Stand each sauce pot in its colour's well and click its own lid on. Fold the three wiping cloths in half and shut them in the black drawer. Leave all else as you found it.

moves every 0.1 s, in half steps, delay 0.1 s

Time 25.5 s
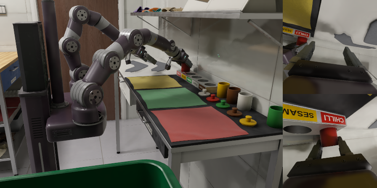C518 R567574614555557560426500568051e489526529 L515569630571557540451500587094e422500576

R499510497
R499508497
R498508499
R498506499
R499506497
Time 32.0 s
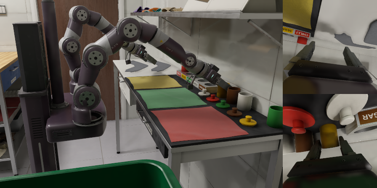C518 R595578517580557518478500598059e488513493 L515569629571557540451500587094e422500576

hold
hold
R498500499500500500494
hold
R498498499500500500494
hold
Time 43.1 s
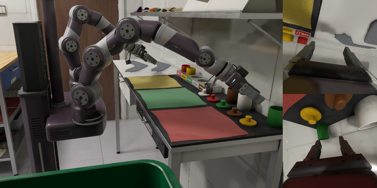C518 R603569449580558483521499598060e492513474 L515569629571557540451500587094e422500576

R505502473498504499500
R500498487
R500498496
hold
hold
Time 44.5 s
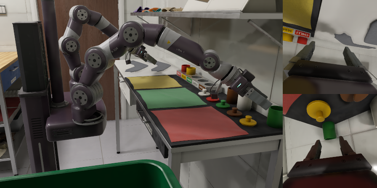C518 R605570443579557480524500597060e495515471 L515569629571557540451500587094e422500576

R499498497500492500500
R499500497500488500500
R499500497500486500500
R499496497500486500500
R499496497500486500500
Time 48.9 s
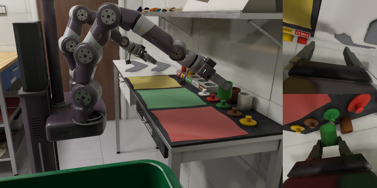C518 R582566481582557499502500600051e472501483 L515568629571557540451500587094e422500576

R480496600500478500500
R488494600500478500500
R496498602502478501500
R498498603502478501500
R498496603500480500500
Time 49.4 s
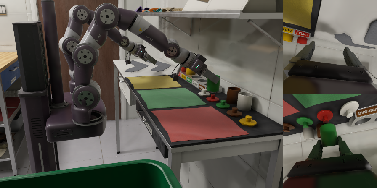C518 R578566506581557514483500599051e470501488 L515568629571557540451500587094e422500576

R498496603501480498500
R500496604501480498500e522500527
R500496604500480500500e523502530
R498496603500480500500e525504531 Le498504499
R496498604500482500500e519512533
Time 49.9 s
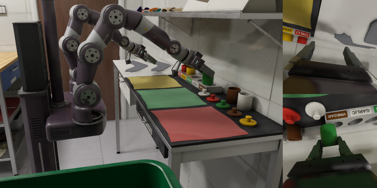C518 R578566531577557528466500594051e475502494 L515568629571557540451501587094e423499577

R496496602501482498500e519514533
R493496600501482498500e518516534
R488500600500482500500e517516536
R488500597500484500500e516518535
R487500590501486498500e514518534
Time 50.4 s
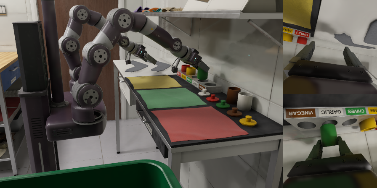C518 R577566557571558540451500587051e480505503 L515569629571557540451500587094e422500576

R488500575501488498500e512516529
R489500560501490498500e510512523
R492500541502492501500e507510517
R493500526e503506511
R495500513500498500500e502504505
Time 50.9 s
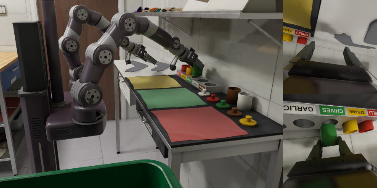C518 R575567575567557547443500582051e483509510 L515569630571557540451500587094e422500576

R498498504501498498500e501500503
hold
hold
hold
hold
hold
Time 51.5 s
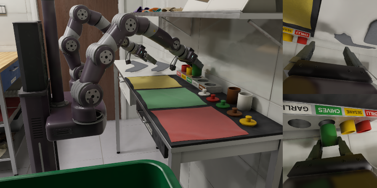C518 R575567577566557548442500581051e484509510 L515569629571557540451500587094e422499576

R499496497
hold
R499498497
R499498497
hold
hold
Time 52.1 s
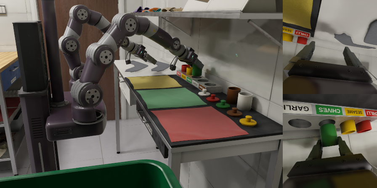C518 R575567576566557548442500581051e484509510 L515569629571557540451500587094e422499576

R498500499
R498502499
R498504499
R498506499498500499500
R498508499
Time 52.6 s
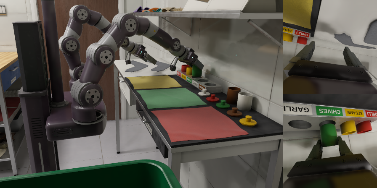C518 R575568576566557548442500581051e484509510 L515569629571557540451500587094e422499576

R498508499
R498508499500502500500
R498508499
R499508497
R499508497
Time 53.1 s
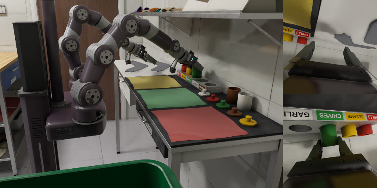C518 R575571576567557547442500582051e484510511 L515569629571557540451500587094e422499576

R498508499
R498508499
R498508499
R498508499
R498508499
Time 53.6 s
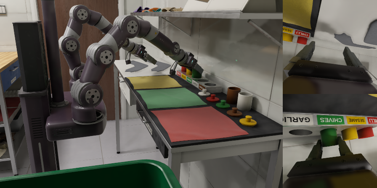C518 R575574576567557547442500582051e485511512 L515569629571557540451500587094e422499576

R497508496
R499508497
R498506499
R498506499
R498504499
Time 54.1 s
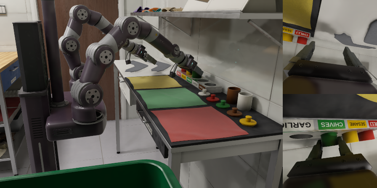C518 R575576576567558547442500582051e486512512 L515569629571557540451500587094e422499576

R498504499
hold
R498498499
hold
hold
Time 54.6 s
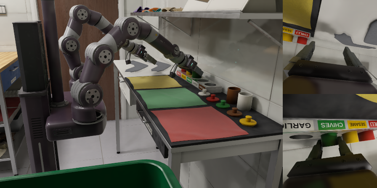C518 R575576576567557547442500582051e486513512 L515569629571557540451500587094e422499576

hold
hold
hold
R498498499500500500510
R498498499500500500509
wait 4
R492492494
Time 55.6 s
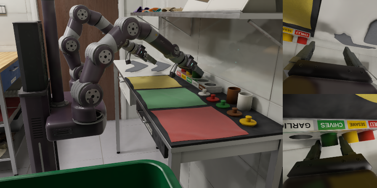C518 R575577576567558547442500582060e486513512 L515569629571557540451500587094e422499576

R484484487
R473472482e481468485 Le500502500
R468466474e471464478
R469462459500502500500e467462469
R475462440502506501500e463466463
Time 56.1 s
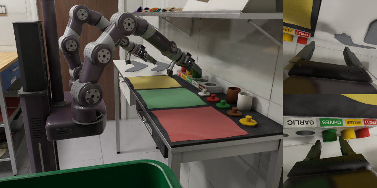C518 R571572573567557547442500582060e481508509 L515569629571557540451500587094e422499576

R493474422502510501500e471478460
R513490410499514502500e483492464
R524496406499518502500e492496469
R528496404500518500500e493496469
R527496401500520500500e496496473
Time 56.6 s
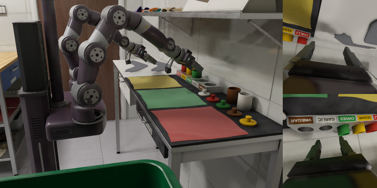C518 R570566553572557540452500587060e474502500 L515569629571557540451500587094e422499576

R528496399502520501500e498498474
R526496398500520500500e500500475
R527496397500520500500e501500476
R529496398500520500500e503502477
R527498397500520500500e507502479
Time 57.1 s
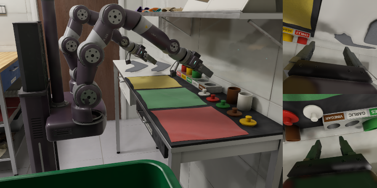C518 R577566528578557526468500595060e473501493 L515569629571558540451500587094e422500576

R527500397500520500500e508504480
R529500398500520500500e513506480
R529502398502520501500e517508480
R528502399500520500500e519506481
R527508401500518500500e522510480
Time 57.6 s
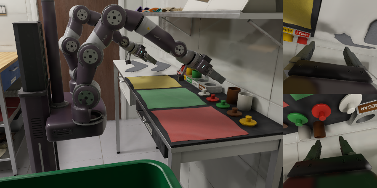C518 R584566503581557511486500599060e476502488 L515569629571557540451500587094e422500576

R527510410500518500500e524514481 Le500500500
R522510423500514500500
R519508438500512500500
R512506455500508500500
R507504470
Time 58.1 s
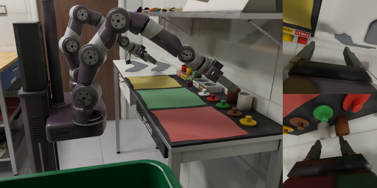C518 R591569483582558500500500600060e481505484 L515569629571557540451500587094e422500576

R502502483501502498500
hold
hold
hold
R503500499
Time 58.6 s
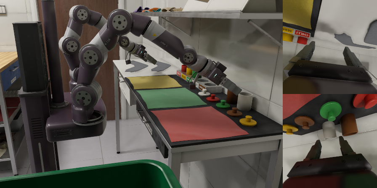C518 R592570479582557498503500600060e482506483 L515569629571557540451500587094e422500576

R507502499500500500497
R512506499
R516510499
R522512500
R525514500
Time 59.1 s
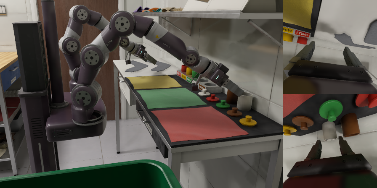C518 R595572479582558498503500600057e485507483 L515569629571557540451500587094e422500576

R523514499
R522512500
R521510499
R518510500
R512506499
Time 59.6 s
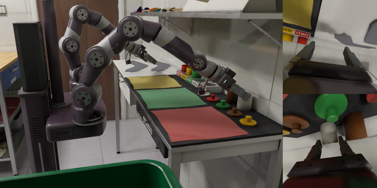C518 R602576479582558498503500600057e492512482 L515569629571557540451500587094e422500576

R507504499
R503500499
hold
hold
hold
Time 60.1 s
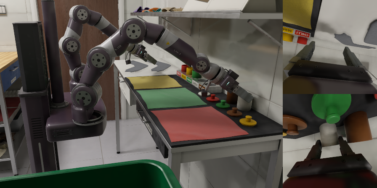C518 R604577479582557497503500600057e494513482 L515569629571557540451500587094e422500576

R498498499500500500494
hold
R498498499500500500494
hold
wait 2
R496488500
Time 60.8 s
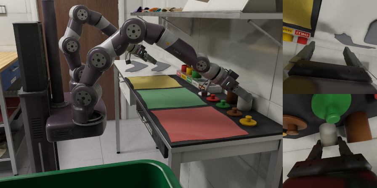C518 R604577479582557498503500600051e494513482 L515569629571557540451500587094e422500576

R492476498
R486462497
R475454496
R453460496500502500500
R432468501
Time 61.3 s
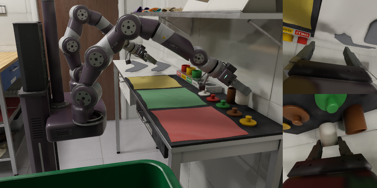C518 R600570478582557497503500600051e490510482 L515569629571557540451500587094e422500576

R425478518500498500500
R429484537500492500500
R443492561502488501500
R460496581502482501500
R474500593500480500500
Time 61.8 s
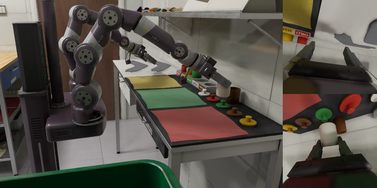C518 R583565487582557502498500600051e474502484 L515568629571557540451500587094e422500576

R485500598500478500500
R493498600502478501500
R499498601502480501500
R504498601500480500500
R505496602500480500500
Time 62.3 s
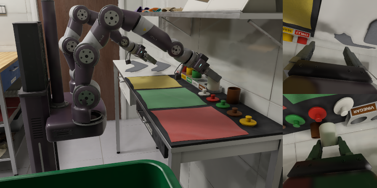C518 R581566511580557517480500598051e472502489 L515568629571557540451500587094e422500576

R504496601500480500500
R502498600501482498500
R499498601501482498500
R497498600500482500500
R496500595500482500500
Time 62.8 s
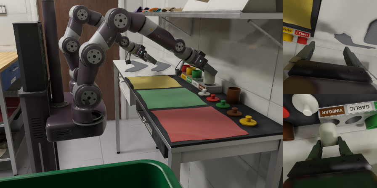C518 R582566537576557530464500593051e478505496 L515569629571557540451500587094e422500576

R492502588503484499500
R491500574503486499500
R492500559500490500500
R494500542500492500500
R495500527
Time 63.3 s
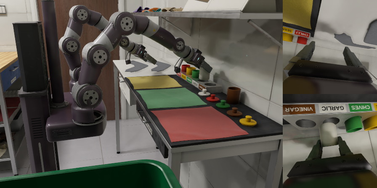C518 R581566556572558538453500588051e482508502 L515569629571557540451500587094e422500576

R497498514
R498496504501498498500
hold
R498498499500500500500
hold
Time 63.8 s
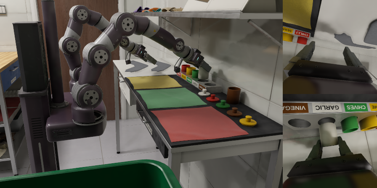C518 R581566559572557540451500587051e482508504 L515569629571557540451500587094e422500576

hold
hold
R499500497
R499504497
R498508499
R498508499
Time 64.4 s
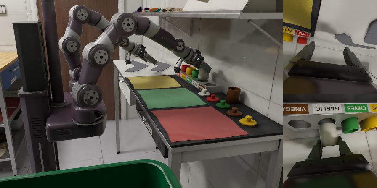C518 R581567559572557540451500587051e483509504 L515569629571557540451500587094e422500576

R498508499
R498508499
R498508499
R498510499
R498510499
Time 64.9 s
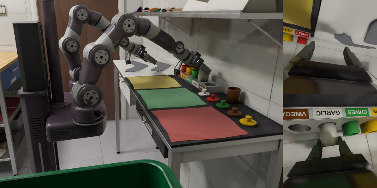C518 R581570559572557540452500587051e483509504 L515569629571557540451500587094e422500576

R498508499
R498508499
R498508499
R498508499
R498508499
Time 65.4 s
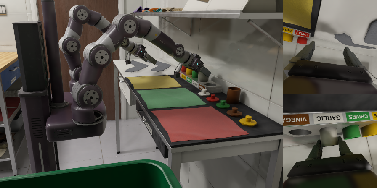C518 R581573559572557540452500587051e484510505 L515569629571557540451500587094e422500576

R498508499
R498508499
R498508499
R498508499
R498506499
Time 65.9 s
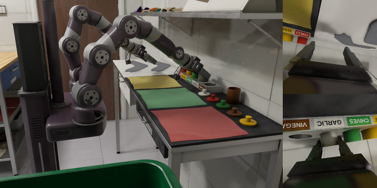C518 R581576559572557540452500588051e485511505 L515569629571557540451500587094e422500576

R498504499
hold
R498498499
hold
hold
hold
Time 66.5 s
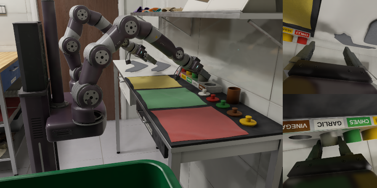C518 R581576559572557540452500588051e485511505 L515569629571557540451500587094e422500576

hold
hold
R498498499500500500510
R499498497500500500508
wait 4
R491492495
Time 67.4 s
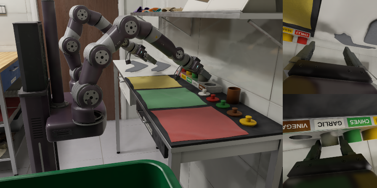C518 R581576559572557540452500588059e485511505 L515569629571557540451500587094e422500576

R484484492
R473474486
R468468479
R467462465500502500500
R470462449500506500500
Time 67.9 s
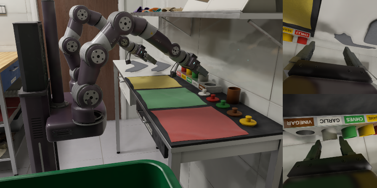C518 R575571555572557540452500588059e480508502 L515569629571557540451500587094e422500576

R489476431500512500500
R509490417500516500500
R522498410499518502500
R524500406499520502500
R525500405500520500500
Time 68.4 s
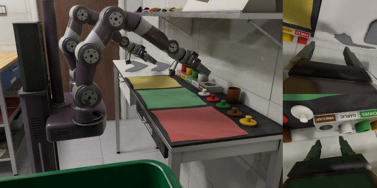C518 R576566536576557531463500593059e473503495 L515569629571557540451500587094e422500576

R524500402500520500500
R524500402500520500500
R525502405500520500500
R527506410500518500500
R526512416500518500500
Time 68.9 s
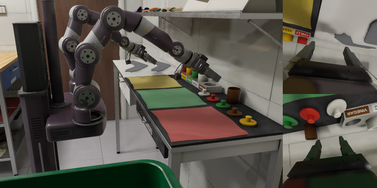C518 R582567512580558517480500598059e474503490 L515569629571557540451500587094e422500576

R522512428498516499500
R517508441498512499500
R513506457500508500500
R509504471500506500500
hold
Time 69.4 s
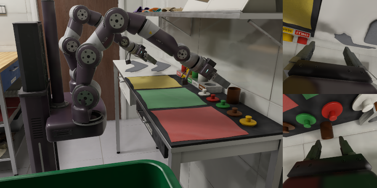C518 R587570498581558508490500600059e478505487 L515569629571557540451500587094e422500576

R499498493
hold
hold
R505504498
R513510500
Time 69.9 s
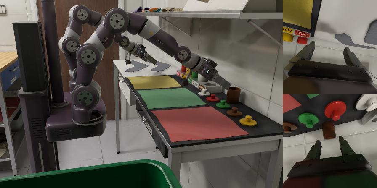C518 R588570496581558507491500600059e478505487 L515569629571557540451500587094e422500576

R527516500501500498500
R536520501
R538524502
R533522501
R525516500
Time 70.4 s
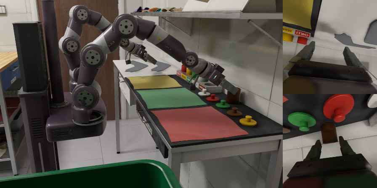C518 R596576497582557507491500600059e486510487 L515569629571557540451500587094e422500576

R516508499
R506502501
hold
hold
R498498499
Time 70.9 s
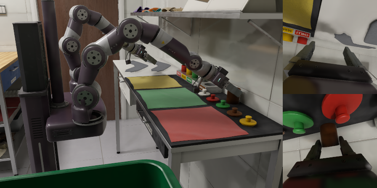C518 R599578497582557507491500600059e490513488 L515569629571557540451500587094e422500576

hold
hold
R498498499500500500494
hold
R498498499500500500494
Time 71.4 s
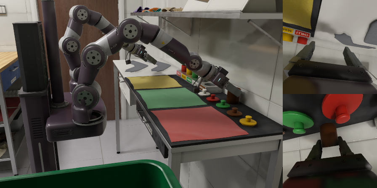C518 R599578497582557507491500600053e490513487 L515569629571557540451500587094e422500576

hold
hold
hold
R497488501500500500494
R495476502e496482500 Le500502500
R491462504e490474502 Le500504500
